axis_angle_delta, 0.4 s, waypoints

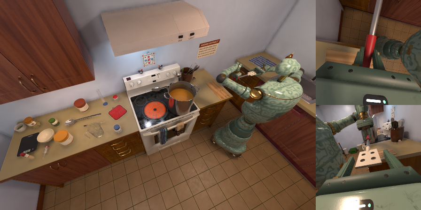R 413 -221 210, 0 100 0, 100 0 0, 85. L 410 51 211, 0 -40 -91, -100 -1 1, 25. Base. Camera -396 1307 1234, 59 -19 -79, -34 -94 -3

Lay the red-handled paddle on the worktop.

right position: 1.2 -5.6 0.3; rotation: 0.30 0.56 -0.77 5.2
left position: 0.0 0.1 0.0; rotation: -0.57 -0.23 0.79 0.7; gripper: 0.0
base: 0.0 0.0 0.0
